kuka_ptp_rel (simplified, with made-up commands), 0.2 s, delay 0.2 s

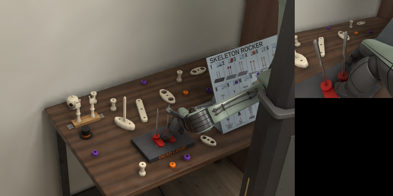R joints -96 -16 89 -47 -83 153, 233 277 47, 30 43 -85, 82 -58 0, 21, tips 19 28 149, 20 85 150, 8 52 87, -14 48 78. Torso joints 775. Base. Camera -1049 776 1216, 76 -25 -60, -28 -96 3

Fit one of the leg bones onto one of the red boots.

PTP_REL {A1 0.07, A2 -1.33, A3 4.23, A4 0.06, A5 -1.39, A6 -2.68}
GRIP(20.1)
